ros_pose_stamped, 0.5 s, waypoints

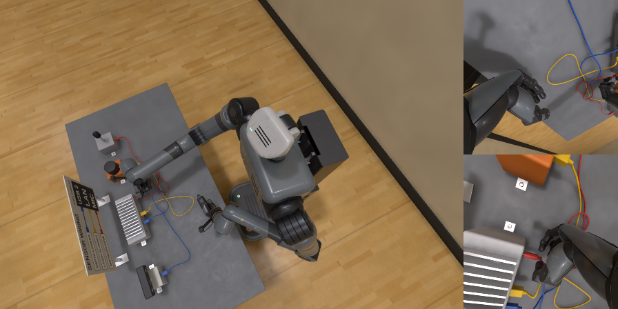R 639 -161 41, 13 77 -63, -16 -61 -78, 10, tips 18 27 108, 26 64 109, 6 44 75, -13 40 67. L 359 -40 102, 31 -94 -11, -2 -12 99, 22, tips 17 -28 123, 25 -66 125, 6 -66 125, -13 -41 66. Base. Camera 244 238 1287, -8 -35 -93, -95 31 -4
right_pose: {position: {x: 0.6392, y: -0.1613, z: 0.0407}, orientation: {x: -0.896, y: 0.100, z: -0.027, w: 0.432}}
right_gripper: {position: 0.0103}
right_thumb: {thumb_x: 0.0178, thumb_y: 0.0271, thumb_z: 0.1080}
right_index: {index_x: 0.0255, index_y: 0.0640, index_z: 0.1090}
right_middle: {middle_x: 0.0056, middle_y: 0.0438, middle_z: 0.0748}
right_ring: {ring_x: -0.0131, ring_y: 0.0399, ring_z: 0.0668}
left_pose: {position: {x: 0.3592, y: -0.0405, z: 0.1022}, orientation: {x: 0.739, y: 0.096, z: 0.125, w: 0.655}}
left_gripper: {position: 0.0218}
left_thumb: {thumb_x: 0.0170, thumb_y: -0.0276, thumb_z: 0.1233}
left_index: {index_x: 0.0252, index_y: -0.0660, index_z: 0.1245}
left_middle: {middle_x: 0.0056, middle_y: -0.0658, middle_z: 0.1247}
left_ring: {ring_x: -0.0131, ring_y: -0.0405, ring_z: 0.0663}
base: {forward: 0.0000, left: 0.0000, turn_left: 0.000}

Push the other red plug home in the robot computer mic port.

right_pose: {position: {x: 0.6393, y: -0.1614, z: 0.0407}, orientation: {x: -0.896, y: 0.100, z: -0.027, w: 0.432}}
right_gripper: {position: 0.0029}
right_thumb: {thumb_x: 0.0177, thumb_y: 0.0321, thumb_z: 0.1079}
right_index: {index_x: 0.0254, index_y: 0.0580, index_z: 0.1090}
right_middle: {middle_x: 0.0056, middle_y: 0.0440, middle_z: 0.0744}
right_ring: {ring_x: -0.0133, ring_y: 0.0399, ring_z: 0.0669}
left_pose: {position: {x: 0.3594, y: -0.0402, z: 0.1020}, orientation: {x: 0.739, y: 0.097, z: 0.125, w: 0.655}}
left_gripper: {position: 0.0220}
left_thumb: {thumb_x: 0.0168, thumb_y: -0.0275, thumb_z: 0.1233}
left_index: {index_x: 0.0253, index_y: -0.0661, index_z: 0.1246}
left_middle: {middle_x: 0.0056, middle_y: -0.0662, middle_z: 0.1248}
left_ring: {ring_x: -0.0135, ring_y: -0.0406, ring_z: 0.0659}
base: {forward: -0.0001, left: 0.0000, turn_left: -0.001}
